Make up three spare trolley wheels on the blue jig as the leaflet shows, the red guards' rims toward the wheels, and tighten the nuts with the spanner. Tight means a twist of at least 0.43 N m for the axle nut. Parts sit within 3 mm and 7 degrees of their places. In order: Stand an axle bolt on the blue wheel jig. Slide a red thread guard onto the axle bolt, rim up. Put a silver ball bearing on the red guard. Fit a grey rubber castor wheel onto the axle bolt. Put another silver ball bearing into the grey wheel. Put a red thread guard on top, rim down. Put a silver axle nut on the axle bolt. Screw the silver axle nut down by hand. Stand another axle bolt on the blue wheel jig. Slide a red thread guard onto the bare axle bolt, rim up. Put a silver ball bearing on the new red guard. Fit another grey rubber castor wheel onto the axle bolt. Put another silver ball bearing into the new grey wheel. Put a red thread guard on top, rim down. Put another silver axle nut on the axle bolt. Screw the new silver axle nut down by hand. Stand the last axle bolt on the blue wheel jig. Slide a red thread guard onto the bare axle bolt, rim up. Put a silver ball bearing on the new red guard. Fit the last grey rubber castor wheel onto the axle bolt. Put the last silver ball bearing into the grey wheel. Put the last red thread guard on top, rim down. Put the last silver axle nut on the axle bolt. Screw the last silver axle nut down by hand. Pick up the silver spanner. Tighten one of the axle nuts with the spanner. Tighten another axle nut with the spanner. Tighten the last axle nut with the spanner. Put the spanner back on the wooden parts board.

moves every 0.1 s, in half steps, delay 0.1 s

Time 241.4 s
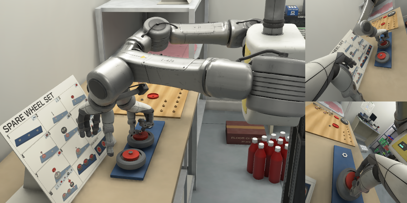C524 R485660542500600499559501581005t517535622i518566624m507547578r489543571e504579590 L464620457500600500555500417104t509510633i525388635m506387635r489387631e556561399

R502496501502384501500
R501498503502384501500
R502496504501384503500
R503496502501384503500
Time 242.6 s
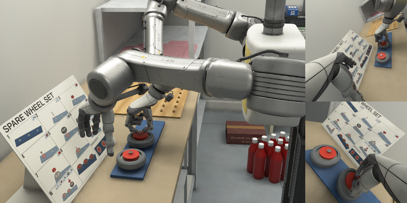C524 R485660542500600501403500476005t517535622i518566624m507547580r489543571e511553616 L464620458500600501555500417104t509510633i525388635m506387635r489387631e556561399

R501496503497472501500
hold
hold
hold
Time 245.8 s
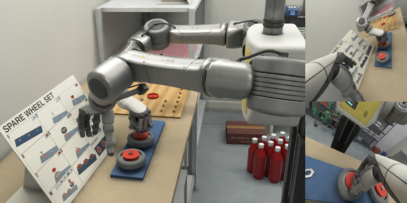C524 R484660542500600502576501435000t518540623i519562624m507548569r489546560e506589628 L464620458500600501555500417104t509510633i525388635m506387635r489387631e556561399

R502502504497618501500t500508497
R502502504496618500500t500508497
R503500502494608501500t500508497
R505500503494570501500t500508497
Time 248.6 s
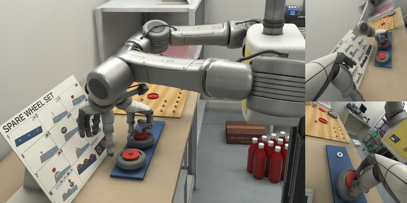C524 R485661542500600498574501567005t517535622i519567624m507547579r489544571e503583593 L464620457500600500555500417104t509510633i525388635m506387635r489387631e556561399

R502498501503384502500
R502498504503384502500
R502496504501384503500
R502496504501384503500
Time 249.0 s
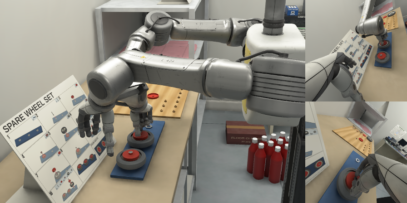C524 R485661542501600500502500600005t517535622i519567624m507547580r489544571e505572590 L464620457500600500555500417104t509510633i525388635m506387635r489387631e556561399

R502496501501384503500
R502496501500384500500
R502496501500386500500e510448548
R503496502499386502500
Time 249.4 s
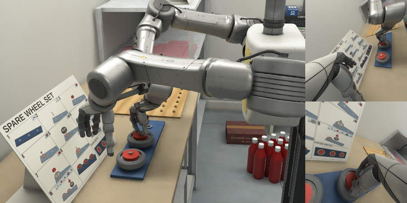C524 R485661542501600500428501569005t517535622i519567624m507547580r489544571e507561597 L464620457500600501555500417104t509510633i525388635m506387635r489387631e556561399

R503496502499386502500
R503498502500386500500
R502498504498386499500
R502498504497392501500e517484586
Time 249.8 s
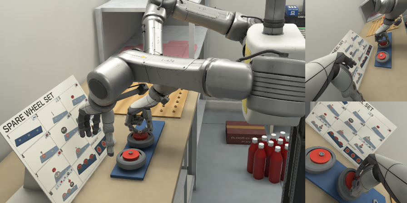C524 R485661542500600501400500495005t517535622i519567624m507547580r489544571e509555613 L464620458500600501555500417104t509510633i525388635m506387635r489387631e556561399

R501496506497430501500
R501496503497472501500
hold
hold
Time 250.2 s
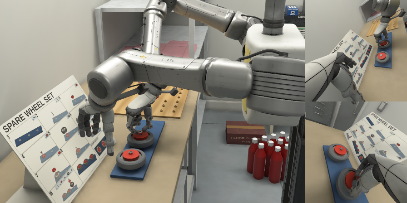C524 R485660542500600501411500455005t517535622i519567624m507547580r489544571e511553620 L464619458500600500555500417104t509510633i525388635m506387635r489387631e556561399

hold
hold
R503498502498502499500t501504500i500497500
Rt501505500i500495500
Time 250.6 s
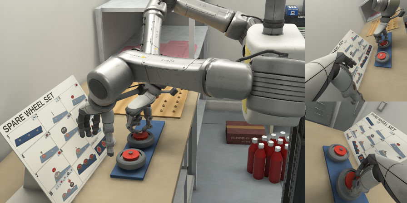C524 R485660542500600500410500456005t517536622i519566624m507547580r489544571e511553620 L464620458500600500555500417104t509510633i525388635m506387635r489387631e556561399

R502498501500504500500t501505500
R502500501500512500500t501505500i500495500
R503500499500548500500t500501499i500499499
R504500500500588500500t501504498i501496498m500500499r500500499e483520433
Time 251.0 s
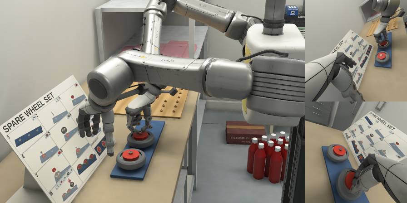C524 R484660542500600500407500462000t518540623i519563624m507547580r489544571e511554618 L464619458500600500555500417104t509510633i525388635m506387635r489387631e556561399

R503502499500610500500t500505498i501495497m500500497r500500497
R503500499502616501500m500500496
R503500499503618499500t501506498i501494498r500500497
R503500502503618499500t501507497i501493497m500500497r500500497
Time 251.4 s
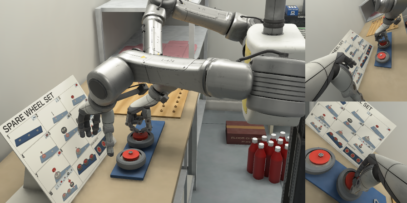C524 R485660542500600499407501536000t518540622i519563624m507547576r489544568e507560602 L464620457500600500555500417104t509510633i525388635m506387635r489387631e556561399

R503500502503616499500t501508497m500500497r500500497e491546426
R502502501503616499500
R503502499502616501500t501508497m500500497r500501497
R503500499500616500500
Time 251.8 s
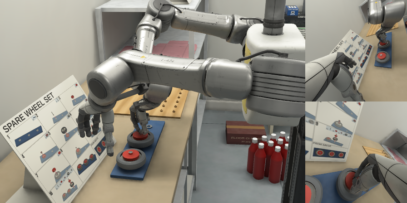C524 R485660542500600499464501593000t518540622i519563624m507547573r489544565e505569591 L464620457500600500555500417104t509510633i525388635m506387635r489387631e556561399

R502500501500616500500t501508497m500500497r500501497
R501502503501616498500e495550490
R501502503501616498500t501508497m500501498r500501498e496540500
R502502501500616500500
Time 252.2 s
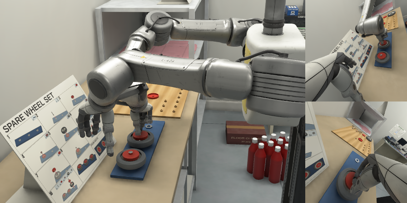C524 R485660542500600500543500591000t518540622i519563624m507547570r489545561e504579589 L464620458500600500555500417104t509510633i525388635m506387635r489387631e556561399

R501502503500616500500
R501500503498616499500t501508497i502492496m500501499r500501500
R500500504498618499500
R501502506498616499500e498522591
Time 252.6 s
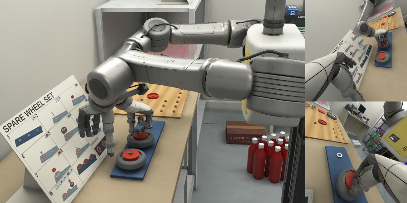C524 R484660542500600500595500531000t518540622i519563624m507548568r489546560e503587601 L464620458500600500555500417104t509510633i525388635m506387635r489387631e556561399

R502502504498616499500
R502502504498618499500
R501500506497618501500
R501500506497618501500
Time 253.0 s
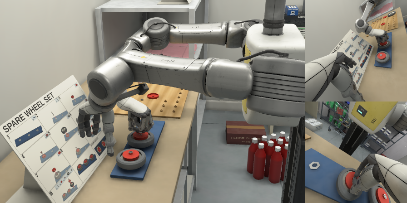C524 R484660542500600501588500452000t518540622i520563623m507549568r489546560e505587622 L464620457500600501555500417104t509510633i525388635m506387635r489387631e556561399

R502500504497616501500
R502500504497616501500
R505500503497616501500
R505500503496610500500
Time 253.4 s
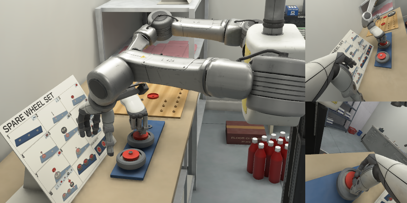C524 R484660542500600502524502403000t518540622i520563623m507549568r489546560e510577638 L464619458500600500555500417104t509510633i525388635m506387635r489387631e556561399

R505500503496570500500
R502500504497528501500
hold
hold
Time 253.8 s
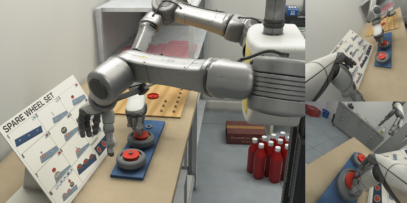C524 R484660542501600500483500401000t518540622i520563623m507549568r489546560e512567637 L465620457500600501555500417104t509510633i525388635m506387635r489387631e556561399

R503500502499500502500
hold
Rt501506498i500494498
Rt500502499i500498499
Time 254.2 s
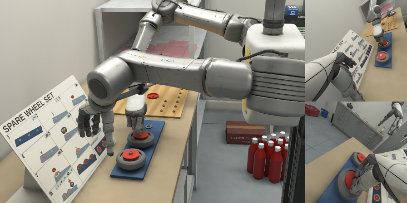C524 R484660542500600500483500401000t518540622i520563623m507549568r489546560e512567638 L464619458500600500555500417104t509510633i525388635m506387635r489387631e556561399

R503500502500498500500t500499500i500501500
R503500502500494500500
R502500501500486500500t500499500i500502500
R502500501500450500500t500498500
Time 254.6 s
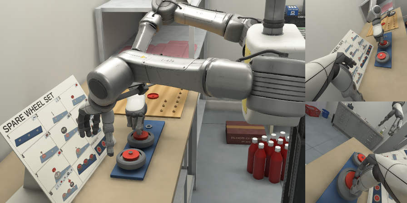C524 R484661542500600500486500401001t518539622i519564623m507549568r489546560e512570638 L464620457500600500555500417104t509510633i525388635m506387635r489387631e556561399

R502500501500412500500t500497500i500502500
R502500501500390500500m500499503r500499503
R501498498500386500500t500498500m500499505r500498504
R502498497500384500500
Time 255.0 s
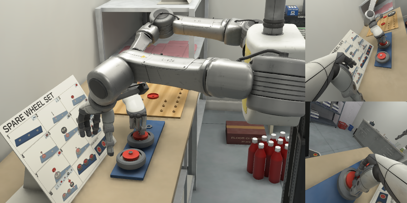C524 R484661543500600500545500411004t517536622i519566623m507548570r489546562e508587633 L464619458500600500555500417104t509510633i525388635m506387635r489387631e556561399

R504496498500384500500
R503496499503384499500m500499504r500499503
R503496499503384499500i499500500m500499505r500499505
R503498499503384502500m500500505r500499505
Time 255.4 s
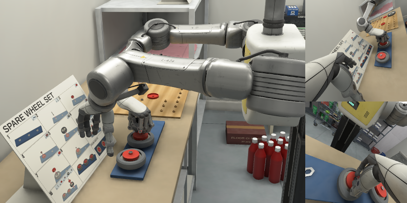C524 R484661542500600499596499471004t517536622i519566623m507547575r489544566e503590612 L464620457500600500555500417104t509510633i525388635m506387635r489387631e556561399

R504498500503384502500r500500504e498476388
R504498500503384502500m500500502
R504496500503384502500m500500502
R503498502503382502500
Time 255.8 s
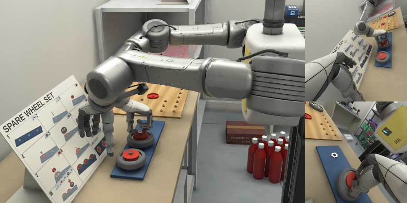C524 R485661542501600498587500550005t517536622i518566623m507547579r489544571e503584594 L464620457500600500555500417104t509510633i525388635m506387635r489387631e556560399

R502496501502382501500
R502496501502384501500
R503496502501384503500
R503496502501384503500e512438496
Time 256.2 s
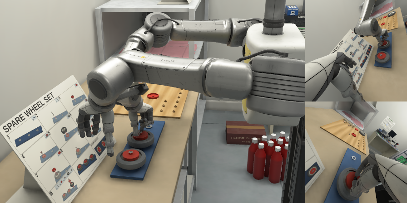C524 R485661542501600499523501597005t517536622i518566623m507547580r489544571e505574589 L464620457500600500555500417104t509510633i525388635m506387635r489387631e556560399

R503496502501384503500
R502496501501384503500
R502496501501386503500
R502496504499386502500
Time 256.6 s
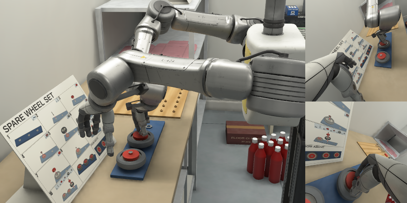C524 R485661542501600500444501583005t517536622i518566623m507547580r489544571e507562593 L464619457500600501555500417104t509510633i525388635m506387635r489387631e556561399

R502496504500386500500
R503498502499386502500e510462575
R503498502499386502500
R503498502497384501500
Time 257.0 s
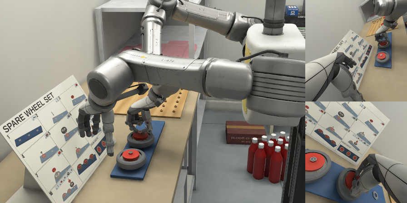C524 R485661542500600500401500516005t517536622i518566623m507547580r489544571e509554607 L464620458500600501555500417104t509510633i525388635m506387635r489387631e556561399

R501496503498392499500
R501496506497430501500
R501496503
hold
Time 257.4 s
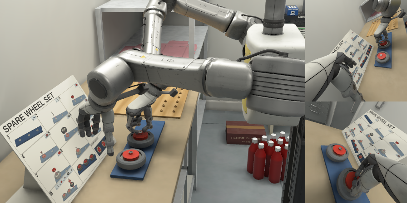C524 R485661543500600501410500456005t517536622i518566623m507547580r489544571e512552619 L464619458500600500555500417104t509510633i525388635m506387635r489387631e556561399

hold
hold
hold
Rt500503500i500497500
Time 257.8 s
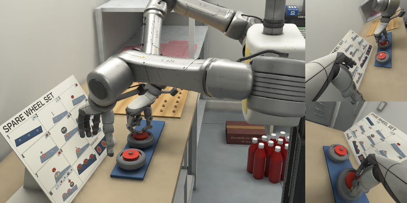C524 R485661542500600500410500456005t517536622i518566623m507547580r489544571e512552619 L464620457500600500555500417104t509510633i525388635m506387635r489387631e556561399

R502498501500502500500t501505500i501496500
R502498501500504500500i501495500
R502498501500512500500t501505500i501495500e498500487
R503500502500548500500t500501500i500499500
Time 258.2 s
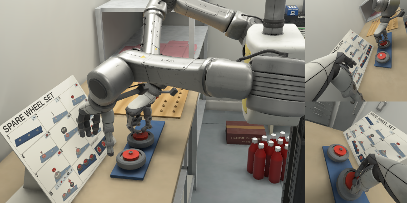C524 R485660542500600500409500458000t518539622i519563624m507547580r489544571e512552619 L464620457500600500555500417104t509510633i525388635m506387635r489387631e556561399

R503500502500588500500t500504498i500497498m500500499r500500499e485516429
R503502499500610500500t500505497i500496497m500500497r500500497
R504502498503616499500t501506498i501495498m500500496
R503500499503616499500i501494498r500500497
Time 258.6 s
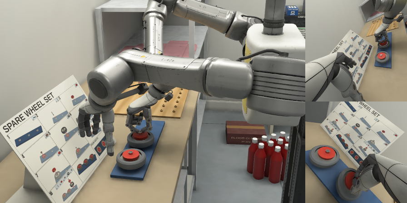C524 R484660542500600499401501517000t518539622i519562623m507547578r489544569e508556604 L464620457500600500555500417104t509510633i525388635m506387635r489387631e556561399

R504500500503616499500t501508498m500500497r500500497
R503502499502616501500t501508497i501493497m500500497r500500497
R503502499501616498500
R502502501501616498500t501509497i502492496m500500497r500501497
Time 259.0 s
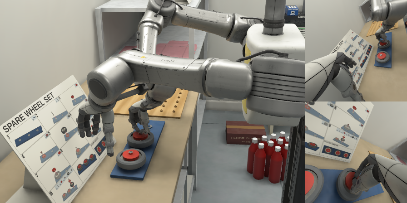C524 R485660542500600499445500584000t518540623i519562624m507547574r489544565e506565592 L464620457500600500555500417104t509510633i525388635m506387635r489387631e556561399

R502502501501616498500e492558467
R502502501500616500500t501509497i501492496m500500497r500501497
R502502501500616500500
R502502501500616500500t501509496m500501497r500501498
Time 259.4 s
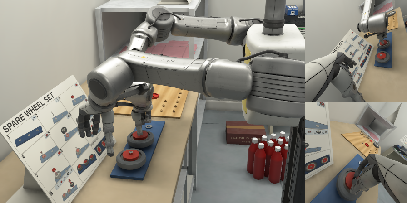C524 R485660542500600500523500597000t518540623i519562624m507547571r489545562e504576589 L464620457500600500555500417104t509510633i525388635m506387635r489387631e556561399

R502502501498616499500
R501502503498616499500
R501502503498618499500
R501502503498616499500
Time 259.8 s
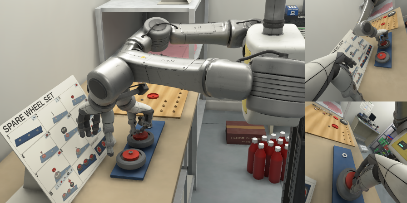C524 R484660542500600500587500550000t518540623i519562624m507548568r489546560e503586597 L464620457500600500555500417104t509510633i525388635m506387635r489387631e556561399

R502502504498616499500
R502502504498616499500
R501502506498618499500e510510610
R500500504497618501500
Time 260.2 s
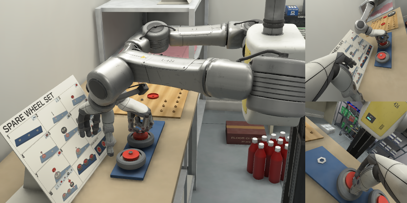C524 R484661542500600501596501471000t518540622i519562624m507548568r489546560e504590617 L464620457500600501555500417104t509510633i525388635m506387635r489387631e556561399

R501500506497618501500t501509497m500501499r499501500
R502502504496616500500
R502502504496616500500
R502502504497616501500
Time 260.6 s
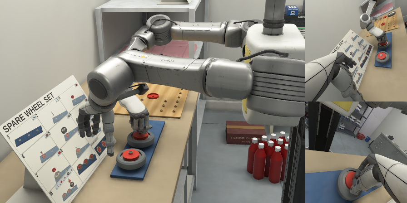C524 R484661542500600501544501410000t518540622i519562624m507549567r488547560e509585636 L464619458500600501555500417104t509510633i525388635m506387635r489387631e556561399

R503500502497610501500
R505500503494572501500
hold
R502500504
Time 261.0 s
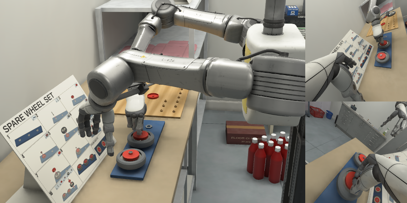C524 R485661542500600500483500401000t518540622i519562624m507549567r488547560e512570639 L465620457500600501555500417104t509510633i525388635m506387635r489387631e556561399

hold
R503500502500500500500
hold
Rt500507498i501494498
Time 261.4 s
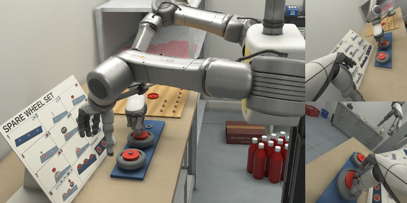C524 R484661542500600499483499401000t518540623i519562624m507549567r488547560e512570639 L464620458500600500555500417104t509510633i525388635m506387635r489387631e556561399

R502500501t500502499i500498499
R502500501500498500500t500499500i500501500
R502500501500496500500
R502500501500486500500t500499500i500501500
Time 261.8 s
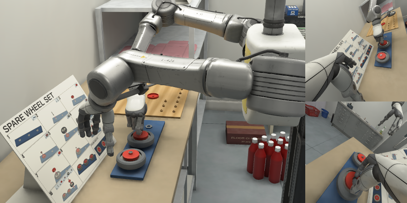C524 R484661542500600500484500401000t518540622i519563624m507549567r488547560e512570639 L464620457500600500555500417104t509510633i525388635m506387635r489387631e556561399

R502500501502450501500t500498500i500502500
R502500501502412501500t500497500i500503500
R502500501500390500500
R500498500498384499500
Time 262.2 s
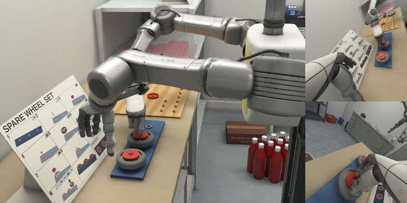C524 R484661542500600501526501403004t517537622i519566624m507549567r488547560e509586637 L464619458500600500555500417104t509510633i525388635m506387635r489387631e556561399

R501498498498384499500
R504498498500384500500
R504496498502384501500t500499500m500500501
R503496499503384502500i500499500m500499506r500498505
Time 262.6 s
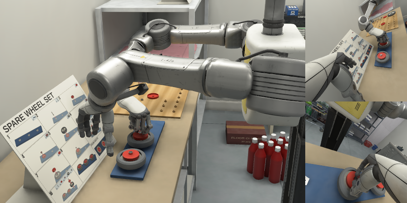C524 R484661542500600498588499453005t517536623i519566624m507549567r488547560e504592618 L464620457500600500555500417104t509510633i525388635m506387635r489387631e556561399

R503498499504384500500m500498508r501497507
R504498500504384500500m500498508r501497507
R504498500503384502500m500500506r500499505
R502496501502384504500m500500502r500500504e506460422
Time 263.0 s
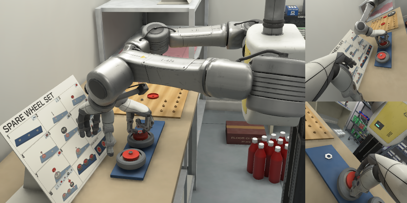C524 R485661542501600498595500532004t517535623i519566624m507547576r489543568e503588598 L464620457500600500555500417104t509510633i525388635m506387635r489387631e556561399

R503496502503384502500m500500502
R503496502503384502500m499500502
R503498502502384501500
R501496503501384503500m500500501e511440479
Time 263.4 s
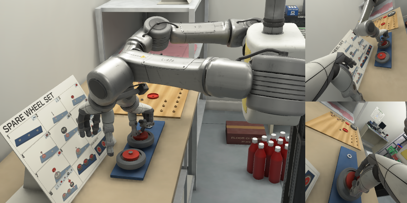C524 R485661542501600499542501591005t517535623i519566624m507547579r489543571e504578590 L464620457500600500555500417104t509510633i525388635m506387635r489387631e556560399

R502496501501384503500
R503496502501384503500
R503496502501384503500
R502496504501384503500
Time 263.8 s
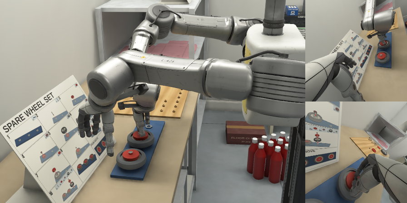C524 R485661542501600500462501592005t517535623i519566624m507547580r489543571e506566592 L464619457500600500555500417104t509510633i525388635m506387635r489387631e556561399

R501496503500386500500
R501498503500386500500
R503498502499386502500
R503498502497386501500e513470586
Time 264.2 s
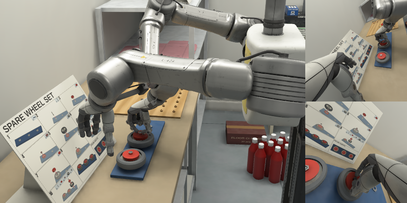C524 R485661542501600501406500535005t517535623i519566624m507547580r489543571e508557604 L464620457500600501555500417104t509510633i525388635m506387635r489387631e556561399

R503496502497386501500
R502496504497392501500
R502496504497430501500
hold
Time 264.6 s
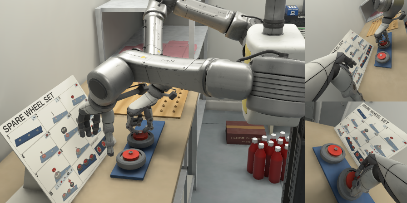C524 R485661542500600501408500460005t517535623i519566624m507547580r489543571e511553619 L464619458500600500555500417104t509510633i525388635m506387635r489387631e556561399

hold
hold
hold
hold
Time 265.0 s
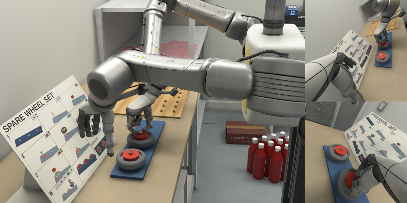C524 R485661542500600500410500456005t517535623i519566624m507547580r489543571e511553620 L464620457500600501555500417104t509510633i525388635m506387635r489387631e556561399

Rt501504500i500497500
R502500501500502500500t501505500i500495500
R502500501500504500500t501505500i500495500
R502498501500512500500t501505500i500499500
